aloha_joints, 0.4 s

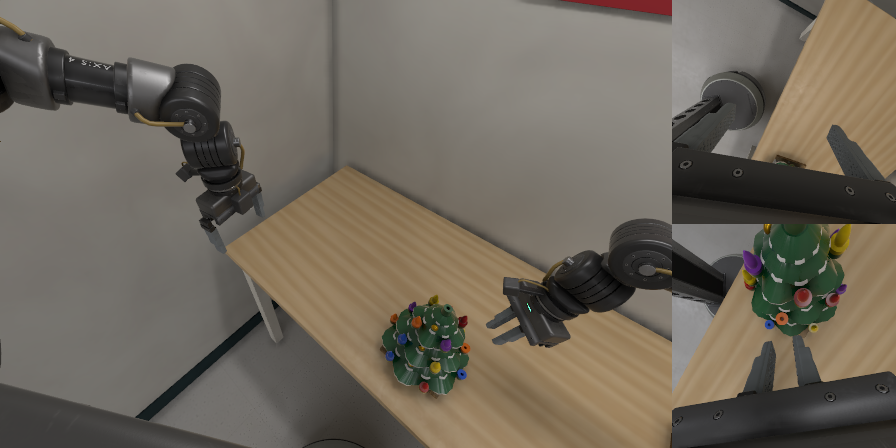R joints 76 53 -94 112 -64 1 44, 429 -262 219, -8 33 -94, 97 23 0, 22. L joints 114 38 -126 110 -64 11 49, 501 301 337, 0 0 -100, 94 -34 0, 110. Torso joints 939. Base. Camera 129 17 813, 66 13 -74, 19 -98 0
[1.989, 0.659, -2.199, 1.917, -1.121, 0.190, 0.847, 1.00, 1.326, 0.920, -1.649, 1.962, -1.124, 0.011, 0.762, 0.20, 0.939, 0.000, 0.000, 0.000]

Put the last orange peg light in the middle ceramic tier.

[1.989, 0.660, -2.200, 1.917, -1.120, 0.190, 0.847, 1.00, 1.242, 1.166, -1.719, 1.941, -1.026, 0.033, 0.465, 0.20, 0.939, 0.000, 0.000, 0.000]
